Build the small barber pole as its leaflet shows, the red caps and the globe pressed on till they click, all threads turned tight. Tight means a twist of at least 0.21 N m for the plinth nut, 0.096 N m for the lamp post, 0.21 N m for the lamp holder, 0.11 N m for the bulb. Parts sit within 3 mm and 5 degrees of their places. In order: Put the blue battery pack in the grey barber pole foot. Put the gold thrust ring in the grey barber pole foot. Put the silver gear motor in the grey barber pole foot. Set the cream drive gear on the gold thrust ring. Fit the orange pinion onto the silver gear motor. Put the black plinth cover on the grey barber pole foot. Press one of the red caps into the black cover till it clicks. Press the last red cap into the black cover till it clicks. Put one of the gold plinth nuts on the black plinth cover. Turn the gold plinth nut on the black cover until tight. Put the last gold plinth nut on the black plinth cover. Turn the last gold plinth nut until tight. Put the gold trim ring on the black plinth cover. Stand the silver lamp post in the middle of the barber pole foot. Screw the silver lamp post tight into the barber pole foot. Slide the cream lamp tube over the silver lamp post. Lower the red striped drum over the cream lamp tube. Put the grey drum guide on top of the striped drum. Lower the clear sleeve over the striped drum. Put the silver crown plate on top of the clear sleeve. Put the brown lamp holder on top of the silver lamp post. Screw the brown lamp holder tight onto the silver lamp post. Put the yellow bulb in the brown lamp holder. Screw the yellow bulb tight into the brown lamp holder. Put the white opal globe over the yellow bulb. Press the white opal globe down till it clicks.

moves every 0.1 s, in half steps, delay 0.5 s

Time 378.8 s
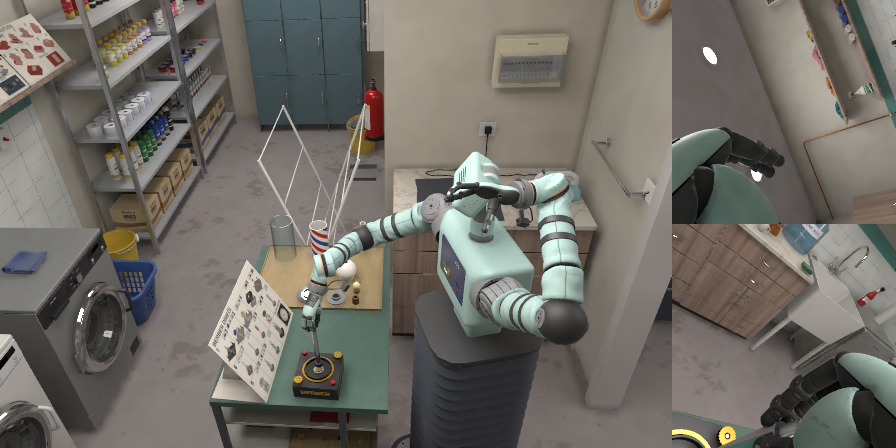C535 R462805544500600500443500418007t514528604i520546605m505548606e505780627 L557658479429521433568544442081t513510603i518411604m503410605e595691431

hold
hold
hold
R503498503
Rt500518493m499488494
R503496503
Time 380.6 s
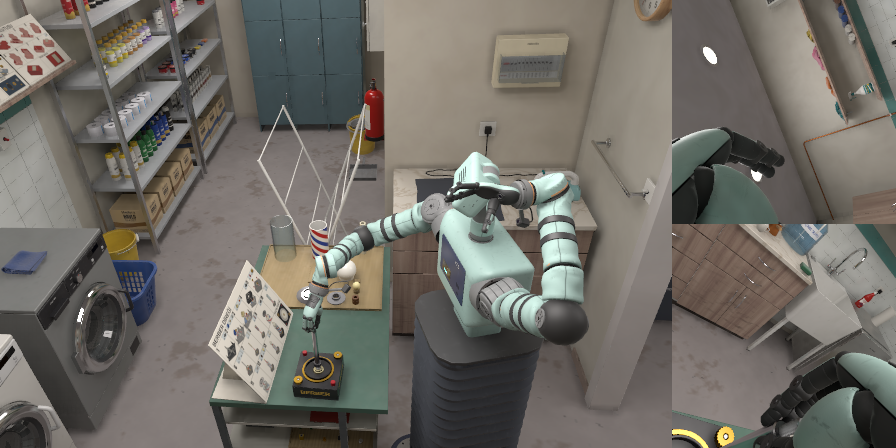C535 R462805544498600500443499418007t514528604i520546605m505548606e506781627 L557658479429521433568544442081t513510603i518411604m503410605e595691431

R502510502
R500496502
R500496502
Rt498518493
hold
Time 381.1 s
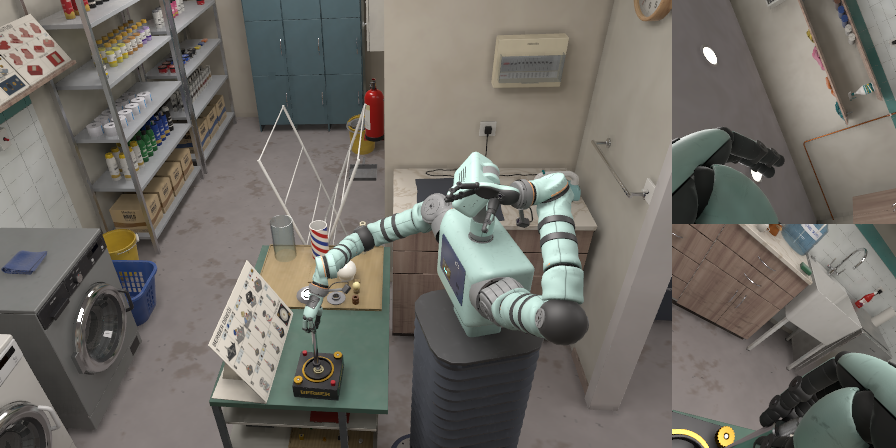C535 R462806544497600500443498418007t514528604i520546606m505548606e506781627 L557658479429521433568544442081t513510603i518411604m503410605e595691431

hold
hold
R505494503
R502490502
hold
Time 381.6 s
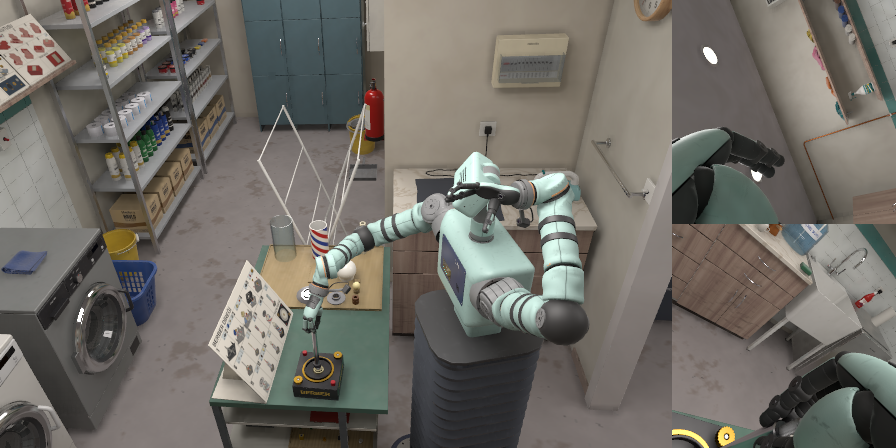C535 R462806544498600500443499418007t514528604i520546606m505549606e506781627 L557658479429521433568544442081t513510603i518411604m503410605e595691431

hold
R502496502
hold
hold
R503498505498500500500
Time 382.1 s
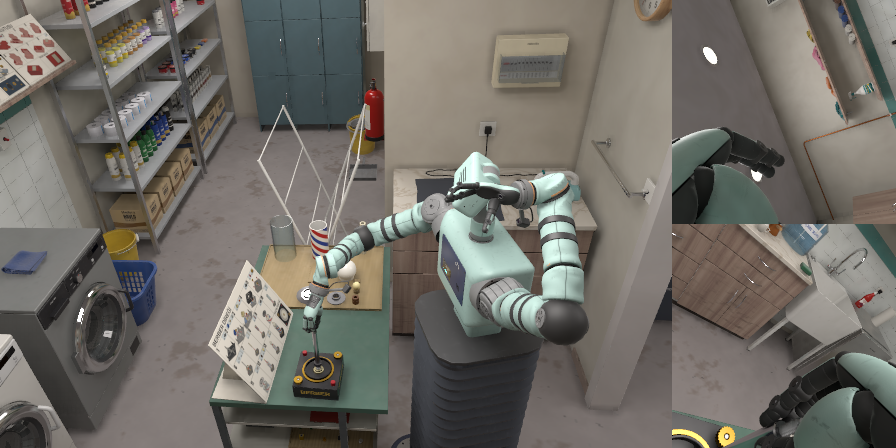C535 R462805544498600500443499418007t513528604i520546606m505549606e506781627 L557658479429521433568544442081t513510603i518411604m503410605e595691431

R504500507496500499500
R501504506
R501506504498500500500
R502504502
R502504500
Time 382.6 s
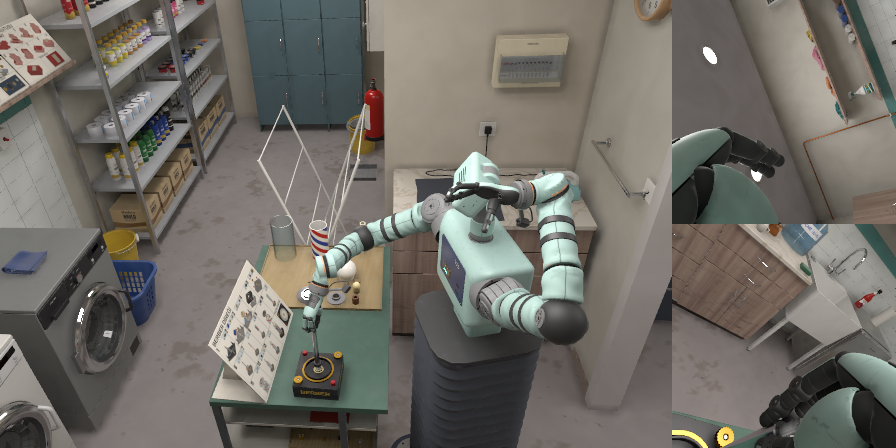C535 R462805544498600500443499418007t513528604i520546606m505549606e506781627 L557658479429521433568544442081t513510603i518411604m503410605e595691431

R502504500
R502496502
hold
hold
R500496502
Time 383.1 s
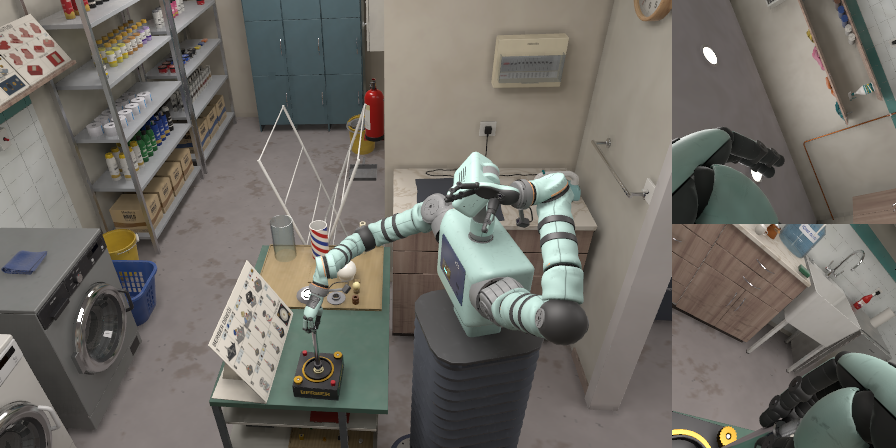C535 R462807544498600498443497418007t513528604i520546606m505549606e507782628 L557658479429521433568544442081t513510603i518411604m503410605e595691431

hold
hold
R498496502502506498500
R496496501505514495500
R496496501503520497500
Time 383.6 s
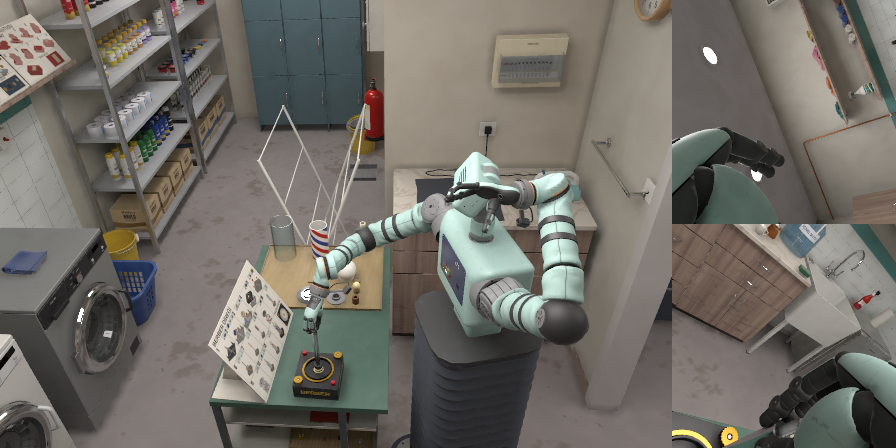C535 R462808544498600498443497418007t513528604i520546605m505548606e507783628 L557658479429521433568544442081t513510603i518411604m503410605e595691431

R498496502502526500500
R498496502500528500500
R497496503500528500500
R497496505500528500500
R497496505500534500500
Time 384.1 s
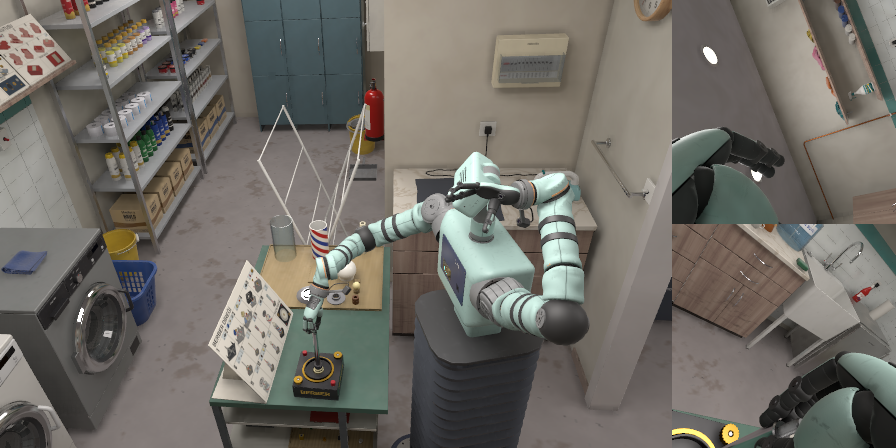C535 R462808544500600499439499421007t513528604i520545605m505548606e507782627 L557658479429521433568544442081t513510603i518411604m503410605e595691431

R498496502500554500500
R498496502500574500500
R498498502500584500500i499495498m499487493e502522436
R498496502502586502500
R499496504502586502500
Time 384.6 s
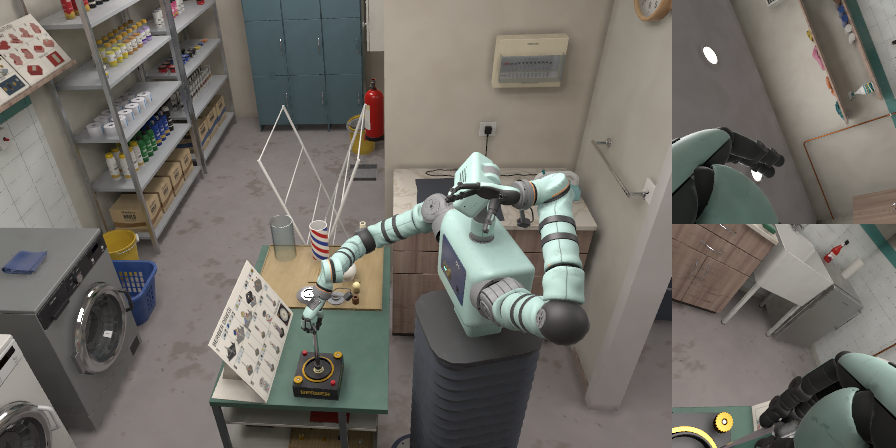C535 R462808544500600500421500439007t513527604i520545605m505548606e506783625 L557658479429521433568544442081t513510603i518411604m503410605e595691431

R501496504502580502500
R501496504502550500500
hold
R503496503500502502500
hold
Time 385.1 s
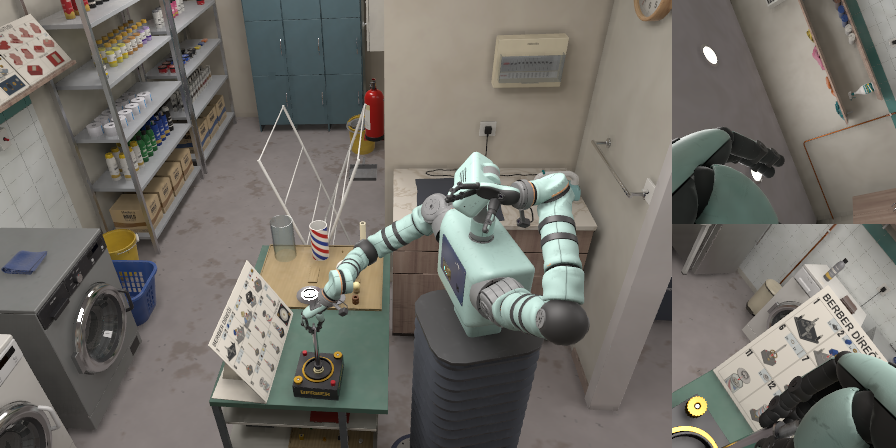C535 R462808544500600499400501501006t512527604i520545605m503548605e507787612 L557658479429521433568544442081t513510603i518411604m503410605e595691431

R501496504
hold
Rt500514495i499497499m502490495
Rt500505499i500499500m501497499
Rt500499500i500501500m499500500
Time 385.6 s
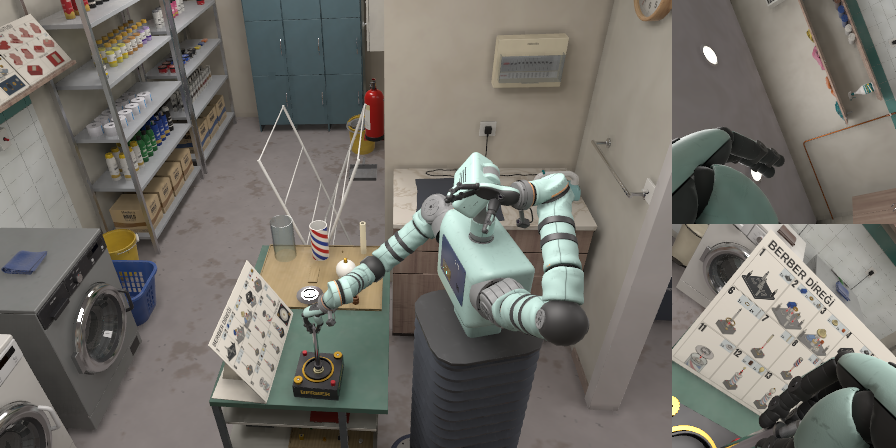C535 R462808544500600500408500539006t512528604i520544605m502547605e512793598 L557658479429521433568544442081t513510603i518411604m503410605e595691431

Ri500501500m499501500
Rt499499500i500502500m499502500
Rt499498500i500503500m499503500
Rt500496500i500505500m499504500
R503498503t500496499
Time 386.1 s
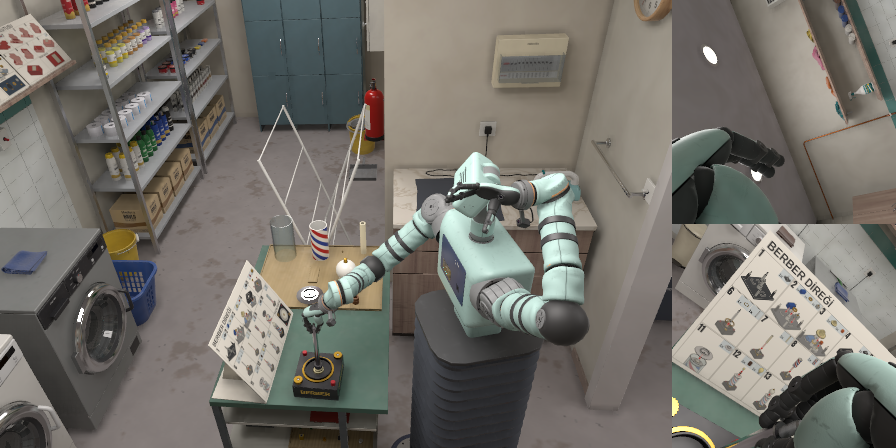C535 R462808544500600500408500539007t513527604i521545605m504548605e511793598 L557658479429521433568544442081t513510603i518411604m503410605e595691431

Rt500499500i500505500m501503500
Rt500502500i500504500m502502500
hold
R500498502500498500500i499502500m502501500
R500496502500486500500m502500500
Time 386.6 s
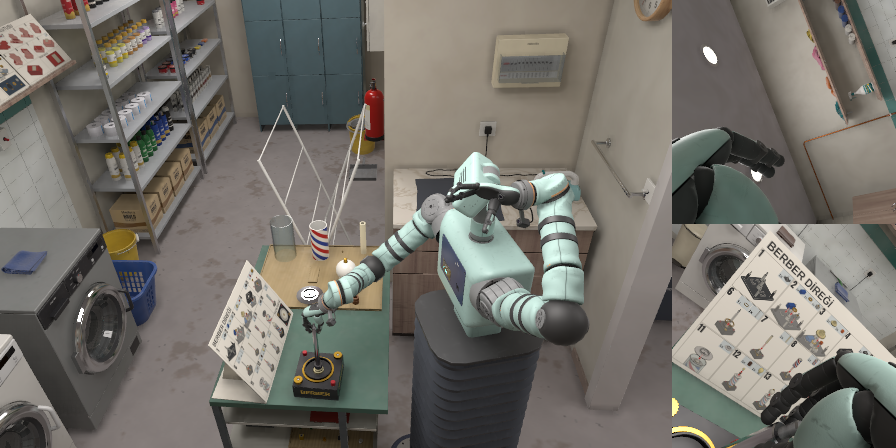C535 R461807544500600500408500539015t512523605i521549605m502552606e511792598 L557659479429521433568544442081t513510603i518411604m503410605e595691431

R502496502500450500500
R501498504500414500500
R501498506498398498500
R501496506498394498500
R501496504498392498500
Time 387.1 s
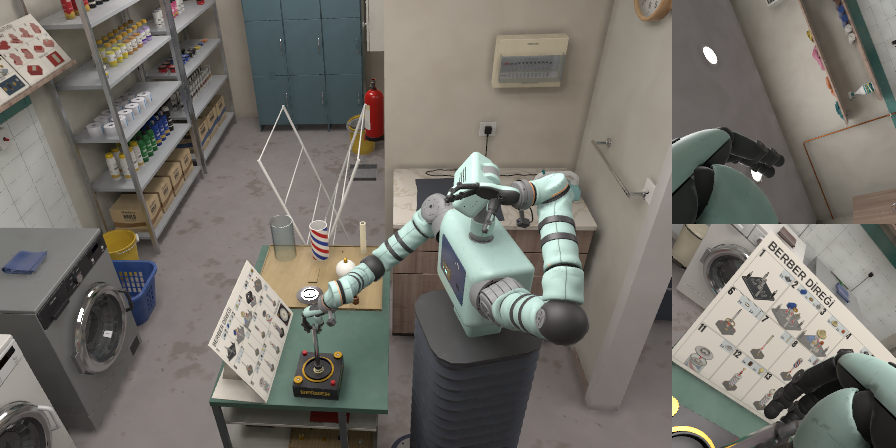C535 R461808544500600500407500537018t512524605i520554605m504554606e511792599 L557659479429521433568544442081t513510603i518411604m503410605e595691431

R500494502498392498500
R500494502498394498500e499482531
R500496500498394498500
R500498500498394498500
R500496500498394498500e479482462
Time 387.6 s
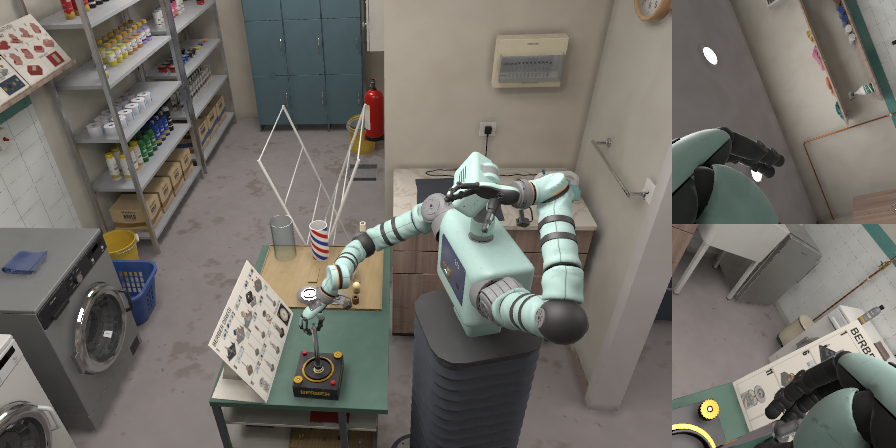C535 R462808544500600501410501455018t512524605i520554605m505554606e506783621 L557658479429521433568544442081t513510603i518411604m503410605e595691431

R500494502498394498500
R502494500498394498500
R504496499498392500500
R504496499500392500500
R502496500502394500500
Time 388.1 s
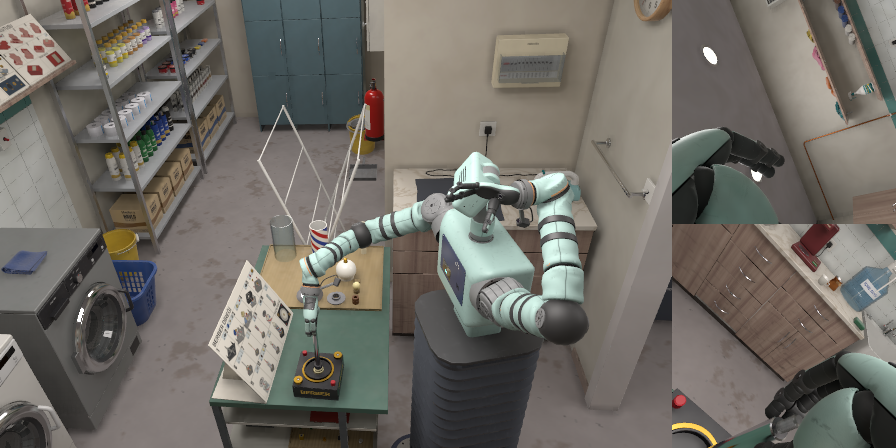C535 R461808545500600501489501401018t512524605i520554605m505554606e503777627 L557658479429521433568544442081t513510603i518411604m503410605e595691431

R502496500500402500500
R504494499500438500500
hold
hold
hold
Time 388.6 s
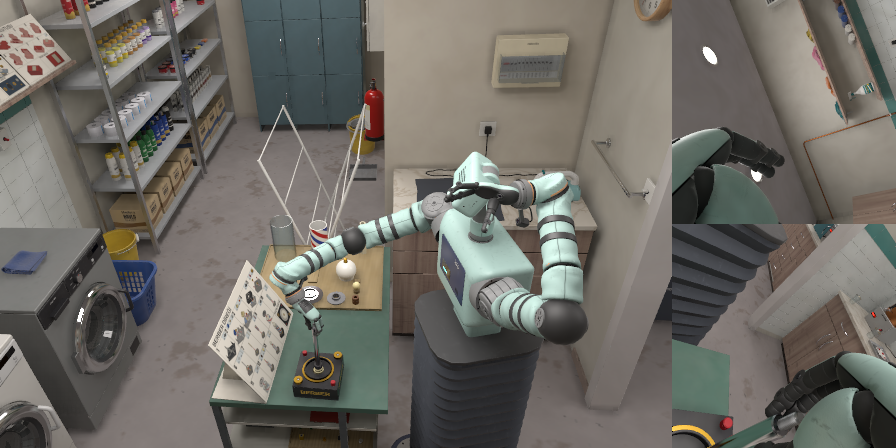C535 R461808545500600500579500438018t512524605i520554605m505554606e496768607 L557658479429521433568544442081t513510603i518411604m503410605e595691431

R501498506
hold
hold
R502498502
hold
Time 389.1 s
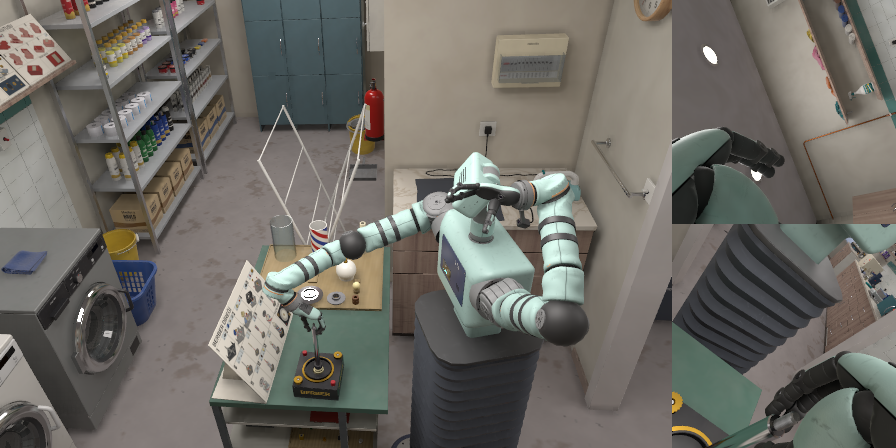C535 R462807544500600500596500471018t512524605i520554605m505554606e495761592 L557658479429521433568544442081t513510603i518411604m503410605e595691431

hold
hold
Rt500504500i500497500m500496500
Rt500506500i500495500m500494500
Rt500506500
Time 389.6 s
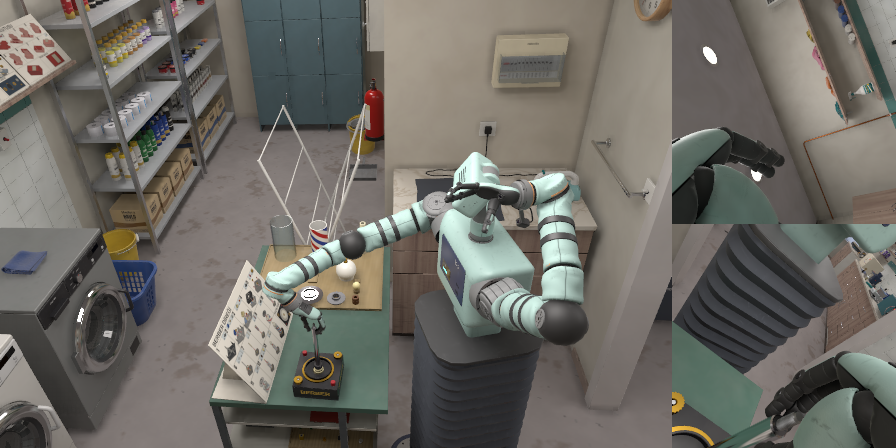C535 R461808544500600500596500471018t512524605i520554605m505554606e495761592 L557659479429521433568544442081t513510603i518411604m503410605e595691431

R502498502500502500500t500506500i500500499
R503498503500508500500t501504498i500497499m500497498
R503498503500518500500t501511496i499494498m500494497
R502498502500552500500t502517493i499491497m500491495
R501498504500586502500t502514495i499493498m500493497
R501498506498602500500t502515495
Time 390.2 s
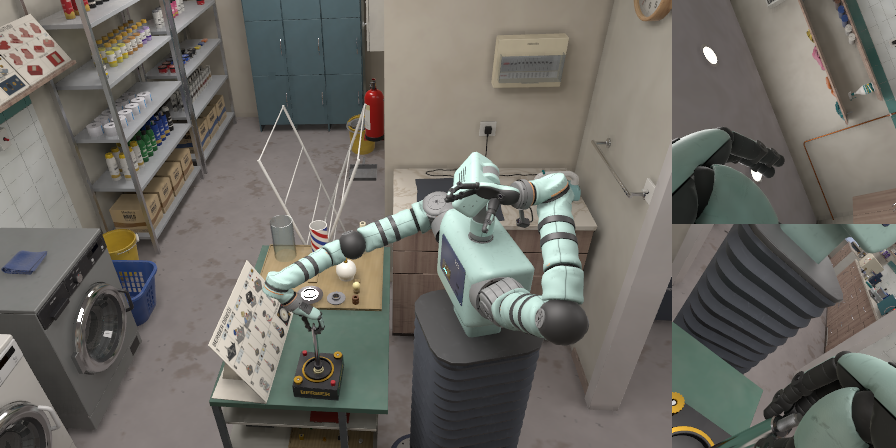C535 R461808544500600500596500471011t512528605i520552606m505550606e495761592 L557658479429521433568544442081t513510603i518411604m503410605e595691431

R503498505498606500500t503516494i498492498m499493497
R503498503498606500500t503518493i498491497m499492496e531546585
R502498502498604500500
R502498500498604500500t504518493
R502498500498604500500e522516544
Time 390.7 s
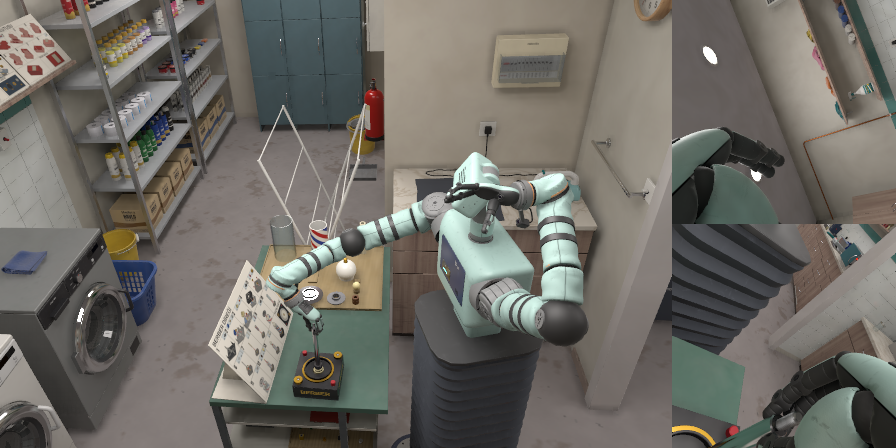C535 R461808544500600501578501437008t512529604i521551605m506548605e496766604 L556659478429521433568544442081t513510603i518411604m503410605e595691431

R502498500498604500500
R502498500498604500500
R502498498498604500500e504518479
R502498498500604500500
R500498498502606502500
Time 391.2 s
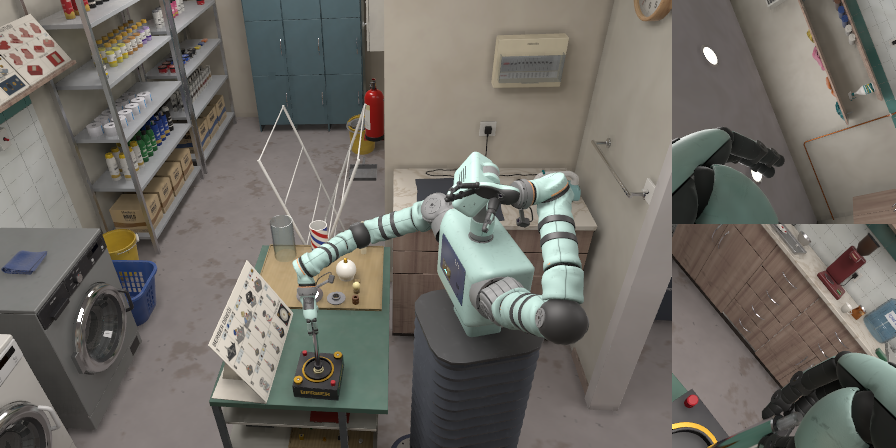C535 R461808545500600501489501401007t511530604i521550605m505548605e503776626 L557658479429521433568544442081t513510603i518411604m503410605e595691431

R499498496502606502500t505519493i497491497
R500498498502606502500
R498498498502596502500
R497496497502558502500
R498496498502520502500
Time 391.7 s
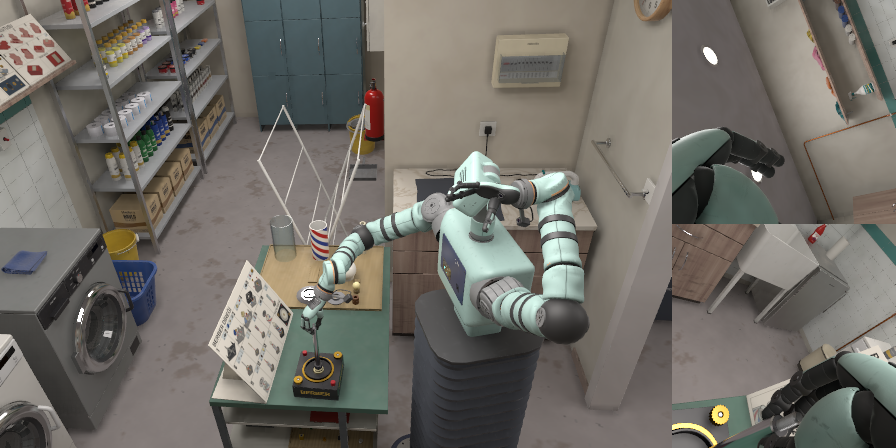C535 R462808545501600499411501455007t511530604i521550605m505548605e505780625 L557658479429521433568544442081t513510603i518411604m503410605e595691431

Rt507520492m500494497
hold
R498498502500500500500
hold
R498498500
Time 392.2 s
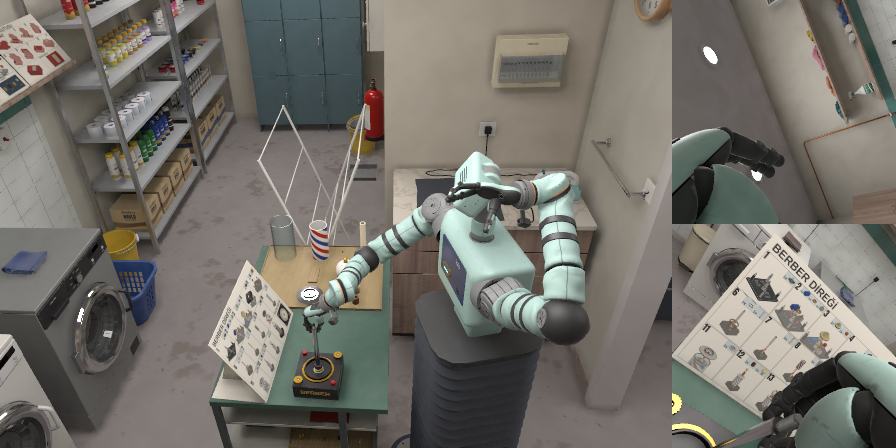C535 R462808545500600500407500537007t511529604i520550605m505548605e507787604 L557658479429521433568544442081t513510603i518411604m503410605e595691431

hold
Rt506516494i498492497m500495498
Rt502507498i499497499m500498499
R496498499t500499500i500501500m500501500
Rt500499500i500501500
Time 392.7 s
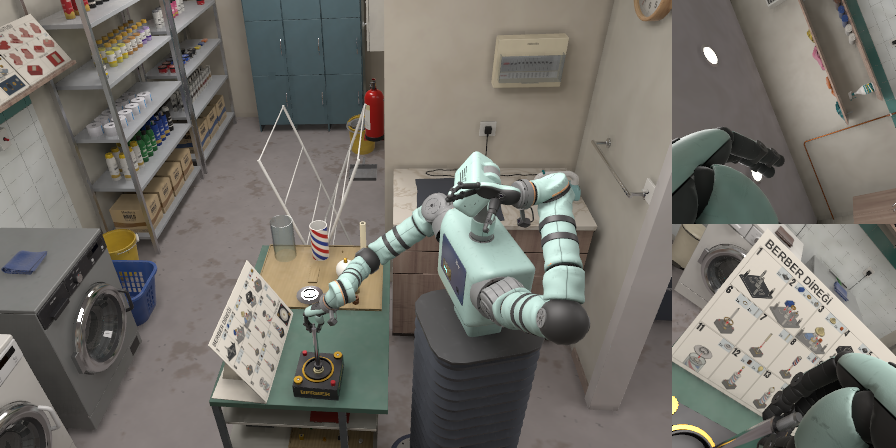C535 R462808545499600499408499539007t511529604i520550605m505548605e507788603 L557658479429521433568544442081t513510603i518411604m503410605e595691431

Rt501499500i500502500m500502500
Rt501499500i500503500m500503500
Rt501498500i500504500m500504500
Ri500502500
Rt501499499
hold
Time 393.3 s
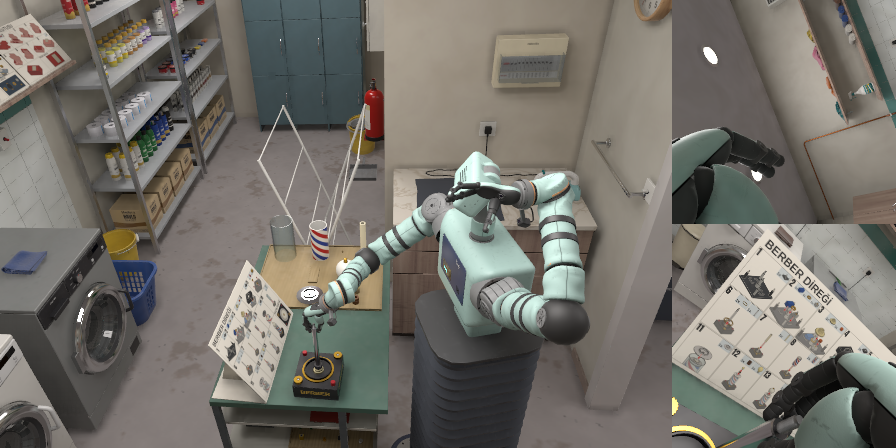C535 R462808545499600499408499539011t510526605i520551605m505549605e507788603 L557658479429521433568544442081t513510603i518411604m503410605e595691431

hold
R502496502500496500500
R502496502500490500500
R500496502500458498500m500501500
R501498504500420498500
R501498506500400500500t501500500
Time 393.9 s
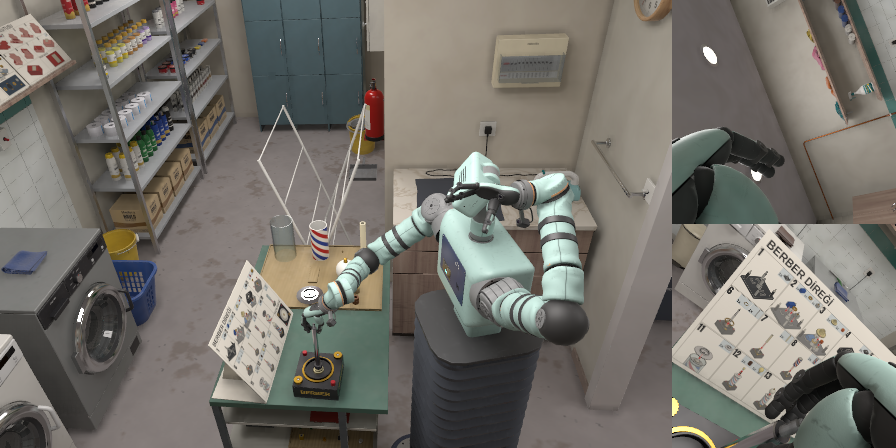C535 R462808544499600500408500539017t511524604i520554605m505553605e507787603 L557659479429521433568544442081t513510603i518411604m503410605e595691431

R501496506498394500500
R503496503498392498500t501500501
R503496503498392498500
R500496502498394500500
R500496500498394500500
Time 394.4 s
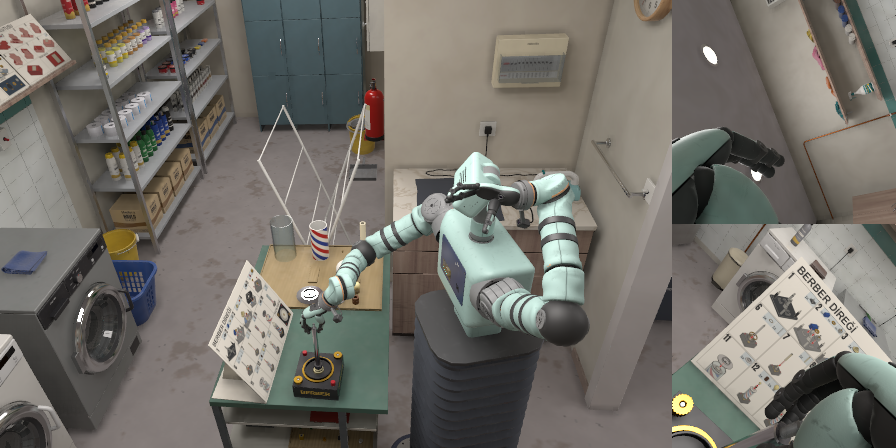C535 R462808544500600500400500508017t511524604i520554605m505553605e504783613 L557659478429521433568544442081t513510603i518411604m503410605e595691431

R500496500498394498500e489488486
R498496502498394498500
R500496500498394498500
R502496500500394498500
R502496500500394498500
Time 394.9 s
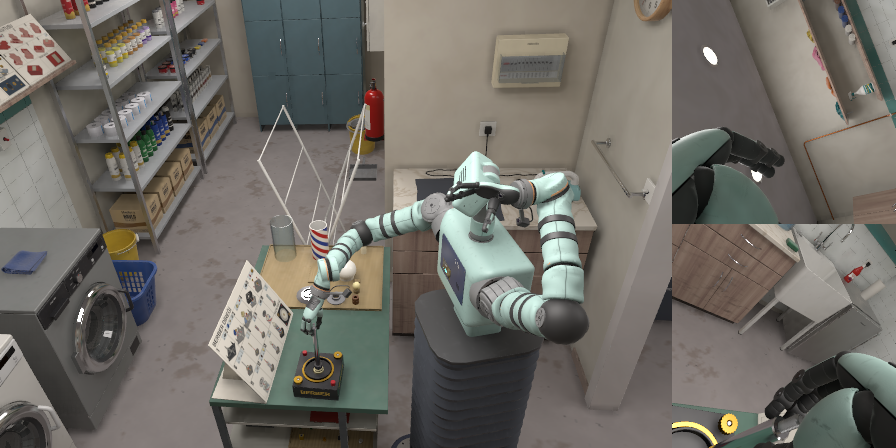C535 R462808545500600501440501420018t513524605i520554605m505554605e504776630 L557658479429521433568544442081t513510603i518411604m503410605e595691431

R504496499500392500500m500501500
R504496499500392500500
R504496501502396500500
R504494501502430502500
R502494502502472502500
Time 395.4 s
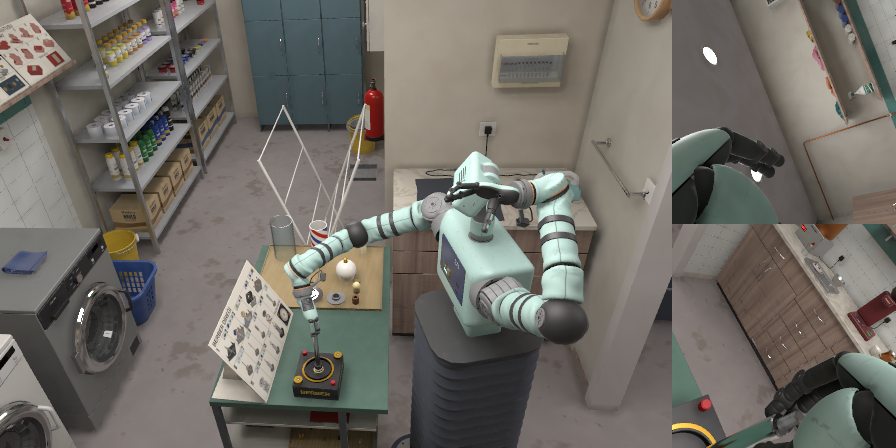C535 R461808545500600500535500406018t513524605i520554605m505554605e499771619 L557658479429521433568544442081t513510603i518411604m503410605e595691431

hold
hold
hold
hold
Rt500506500i500496500m500496500
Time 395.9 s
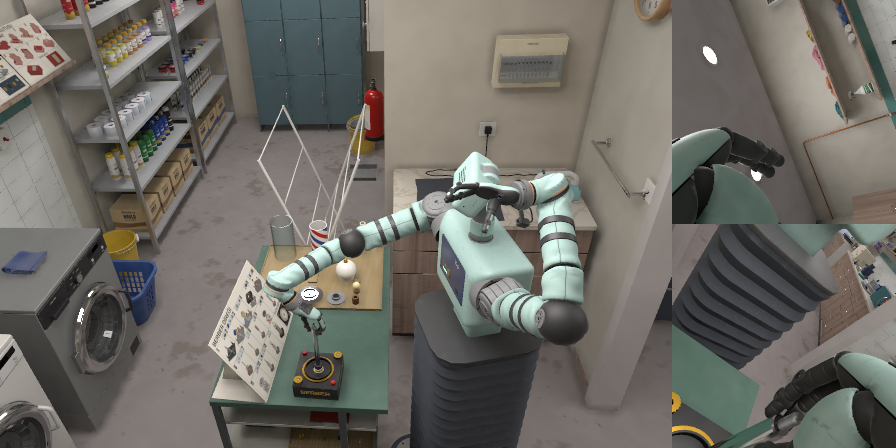C535 R462808544500600499595500469018t513524605i520554605m505555605e495761593 L557659478429521433568544442081t513510603i518411604m503410605e595691431

Ri500495500
R504498499500502500500t500506500i500495500m500496500
R504498501500504500500t500506500i500501500m501496501
R503496503498508500500t500501499m501496500
R501498504498518500500i500501500m500497500
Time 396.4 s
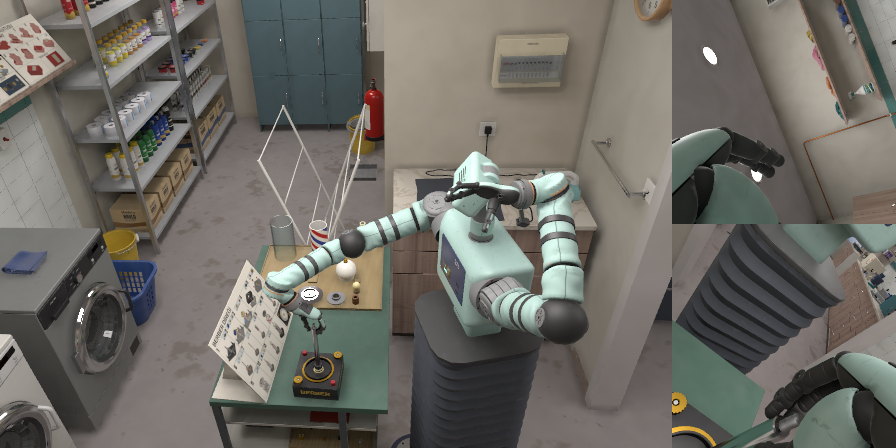C535 R461808545500600500596500472018t513524605i520554605m505555605e495760592 L557658479429521433568544442081t513510603i518411604m503410605e595691431

R501498504500552500500t501510497i499494499m499497498
R503498503500586500500t502517495i499490498m499495497
R503498503498602500500t503522492i498488496m499493496
R503498505498606500500
R505498503498606498500t505520492i497489496
